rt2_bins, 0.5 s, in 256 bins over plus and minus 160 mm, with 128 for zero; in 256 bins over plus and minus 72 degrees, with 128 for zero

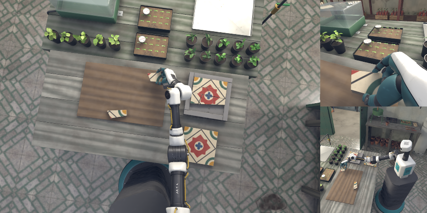R 749 -333 885, 27 61 -75, 92 -39 1, 31, tips 15 15 125, 15 78 125, 7 44 64, -10 41 57, -22 41 52. Base. Camera 465 -252 2042, 10 -3 -99, -32 -95 0

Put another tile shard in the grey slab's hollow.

0 65 70 143 134 125 124 212 128 128 128 128 128 128 128 128 128 128 130 127 128 128 128 128 128 128
